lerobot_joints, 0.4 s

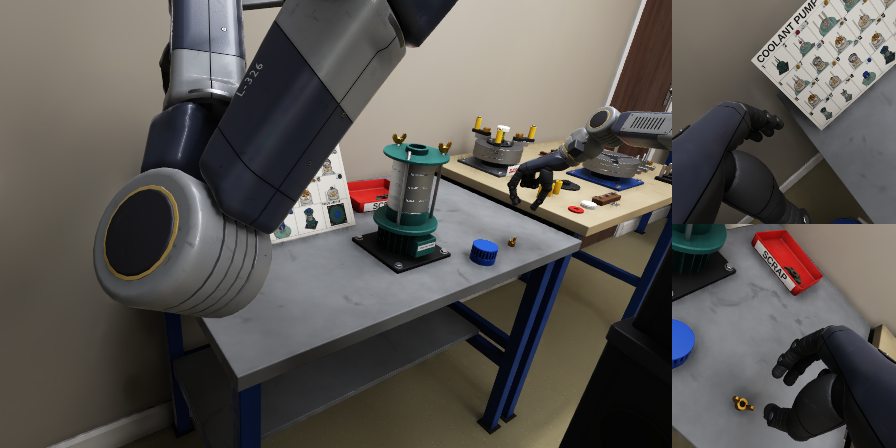R joints 90 49 -90 74 77 -51 -47, 454 -424 123, 0 1 -100, 92 40 0, 27, tips 15 26 125, 24 68 125, 7 68 125, -10 40 65, -21 39 59. L joints 92 41 -67 127 47 -95 8, 383 329 336, 0 0 -100, -100 0 0, 96, tips 15 12 123, 21 -106 124, 4 -106 125, -13 -107 122, -28 -104 102. Torso joints 708. Base. Camera -221 424 491, 81 -40 -43, -41 -91 8
{"right_j1.pos": 89.8, "right_j2.pos": 49.1, "right_j3.pos": -89.9, "right_j4.pos": 73.9, "right_j5.pos": 77.4, "right_j6.pos": -51.5, "right_j7.pos": -47.2, "right_grip.pos": 28, "right_thumb_x.pos": 15.3, "right_thumb_y.pos": 26.1, "right_thumb_z.pos": 124.7, "right_index_x.pos": 23.9, "right_index_y.pos": 67.6, "right_index_z.pos": 125.5, "right_middle_x.pos": 6.6, "right_middle_y.pos": 67.8, "right_middle_z.pos": 125.1, "right_ring_x.pos": -10.0, "right_ring_y.pos": 39.9, "right_ring_z.pos": 65.5, "right_little_x.pos": -21.2, "right_little_y.pos": 38.9, "right_little_z.pos": 59.3, "left_j1.pos": 91.7, "left_j2.pos": 40.7, "left_j3.pos": -66.9, "left_j4.pos": 127.0, "left_j5.pos": 47.0, "left_j6.pos": -94.5, "left_j7.pos": 7.6, "left_grip.pos": 100, "left_thumb_x.pos": 15.0, "left_thumb_y.pos": 12.0, "left_thumb_z.pos": 123.1, "left_index_x.pos": 21.1, "left_index_y.pos": -105.7, "left_index_z.pos": 124.2, "left_middle_x.pos": 4.0, "left_middle_y.pos": -106.2, "left_middle_z.pos": 125.3, "left_ring_x.pos": -12.6, "left_ring_y.pos": -106.9, "left_ring_z.pos": 121.5, "left_little_x.pos": -28.2, "left_little_y.pos": -104.4, "left_little_z.pos": 102.2, "t1.pos": 708.4, "forward.pos": 0.0, "left.pos": 0.0, "turn_left.pos": 0.0}

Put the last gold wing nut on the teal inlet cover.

{"right_j1.pos": 85.8, "right_j2.pos": 43.6, "right_j3.pos": -89.3, "right_j4.pos": 61.7, "right_j5.pos": 80.8, "right_j6.pos": -46.1, "right_j7.pos": -59.5, "right_grip.pos": 28, "right_thumb_x.pos": 15.4, "right_thumb_y.pos": 26.1, "right_thumb_z.pos": 124.8, "right_index_x.pos": 23.9, "right_index_y.pos": 68.1, "right_index_z.pos": 125.9, "right_middle_x.pos": 6.7, "right_middle_y.pos": 67.7, "right_middle_z.pos": 125.1, "right_ring_x.pos": -10.1, "right_ring_y.pos": 39.9, "right_ring_z.pos": 65.6, "right_little_x.pos": -21.0, "right_little_y.pos": 39.0, "right_little_z.pos": 59.0, "left_j1.pos": 91.8, "left_j2.pos": 40.7, "left_j3.pos": -66.9, "left_j4.pos": 127.1, "left_j5.pos": 47.1, "left_j6.pos": -94.6, "left_j7.pos": 7.6, "left_grip.pos": 100, "left_thumb_x.pos": 15.0, "left_thumb_y.pos": 12.0, "left_thumb_z.pos": 123.1, "left_index_x.pos": 21.1, "left_index_y.pos": -105.7, "left_index_z.pos": 124.2, "left_middle_x.pos": 4.0, "left_middle_y.pos": -106.2, "left_middle_z.pos": 125.3, "left_ring_x.pos": -12.6, "left_ring_y.pos": -106.9, "left_ring_z.pos": 121.5, "left_little_x.pos": -28.2, "left_little_y.pos": -104.4, "left_little_z.pos": 102.2, "t1.pos": 708.2, "forward.pos": 0.1, "left.pos": 0.0, "turn_left.pos": 0.0}
